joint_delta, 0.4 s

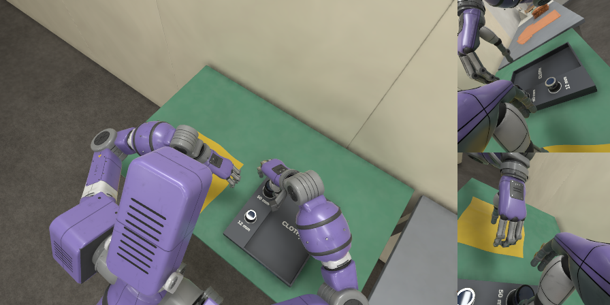R joints 113 44 -59 109 91 -78 -1, 503 -70 170, 0 0 -100, 43 90 0, 58, tips 15 10 124, 21 83 125, 4 83 125, -12 84 122. L joints 95 49 -50 125 85 -76 -3, 440 72 108, 3 -2 -100, -33 95 -2, 62, tips 15 -8 125, 21 -85 126, 4 -85 125, -12 -86 122. Torso joints 309. Base. Camera 164 -185 1041, 36 29 -89, 61 -79 -1

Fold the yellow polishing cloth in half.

R504349441397461538457500t500500500i500500500m500500500r500500500 L394689577551683528250500t501500500i500500500r500500499 T499 B500500500
